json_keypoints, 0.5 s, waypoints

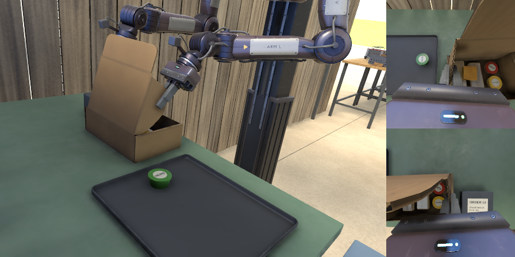R 521 -158 169, 39 8 -92, 23 -97 2, 2. L 482 94 161, 66 5 -75, 5 -100 -3, 6. Base. Camera 866 729 408, -58 -72 -39, -80 58 11
{"right": {"points": [473.5, -166.7, 278.8, 518.1, -146.8, 168.7, 523.3, -168.3, 169.1]}, "left": {"points": [403.0, 87.4, 251.3, 482.9, 80.4, 161.0, 481.6, 106.8, 161.7]}, "base": [0.0, 0.0, 0.000]}

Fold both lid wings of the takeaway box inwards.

{"right": {"points": [447.8, -156.4, 260.1, 508.3, -138.3, 157.6, 509.5, -158.2, 156.7]}, "left": {"points": [377.8, 57.8, 216.3, 478.1, 64.5, 149.2, 471.6, 91.8, 148.2]}}
